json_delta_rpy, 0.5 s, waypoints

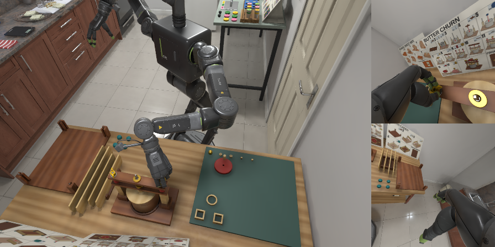R 272 -318 437, 0 0 -100, 100 0 0, 96, tips 15 -12 123, 21 106 124, 4 106 125, -13 107 122, -28 104 102. L 511 460 248, -5 4 -100, -31 -95 -2, 11, tips 16 -33 124, 24 -58 125, 7 -60 125, -10 -43 56, -22 -42 51. Base. Camera 696 861 1042, -42 -52 -74, -74 67 -4

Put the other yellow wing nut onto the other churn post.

{"right": {"position": {"x": 0.5, "y": -0.6, "z": -0.3}}, "left": {"position": {"x": 1.2, "y": -0.4, "z": -0.8}, "rotation": {"roll": -0.2, "pitch": 0.4, "yaw": -21.5}, "grip": 0.00, "thumb": {"thumb_x": 1.3, "thumb_y": -15.8, "thumb_z": -5.1}, "index": {"index_x": -1.3, "index_y": 6.6, "index_z": -2.4}, "middle": {"middle_x": -0.7, "middle_y": 7.1, "middle_z": -3.0}, "ring": {"ring_x": -0.1, "ring_y": -0.2, "ring_z": 0.0}, "little": {"little_x": 0.3, "little_y": 0.0, "little_z": -0.1}}, "base": {"forward": -0.1, "left": 0.1, "turn_left": 0.0}}
